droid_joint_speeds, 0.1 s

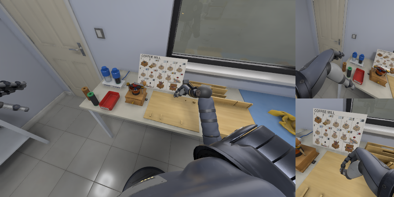R joints -3 21 29 118 33 -77 36, 484 -411 160, 34 42 -84, 77 -64 0, 4, tips 15 33 124, 16 59 125, 7 45 63, -10 43 56, -22 42 51. L joints 20 55 9 115 79 -62 39, 541 297 401, 28 -70 -65, -95 -12 -28, 96, tips 15 12 123, 21 -106 124, 4 -106 125, -13 -107 122, -28 -104 102. Torso joints 785. Base. Head -24 49. Camera 121 -32 674, 60 -27 -75, -41 -91 0

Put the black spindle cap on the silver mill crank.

[0.59, 0.13, -0.42, -0.08, 0.02, -0.33, 0.15, 1.00, 0.000, 0.000, 0.000, 0.000, 0.000, 0.000, 0.000, 0.000, 0.000, 0.000, 0.000, 0.000, 0.000, 0.000, 0.000, 0.00, 0.00, 0.00, 0.00, 0.00, 0.00, 0.00, 0.00, 0.000, 0.000, 0.000, 0.000, 0.000, 0.000, 0.000, 0.000, 0.000, 0.000, 0.000, 0.000, 0.000, 0.000, 0.000, 0.000, 0.000, 0.000, 0.00, 0.00, 0.00]
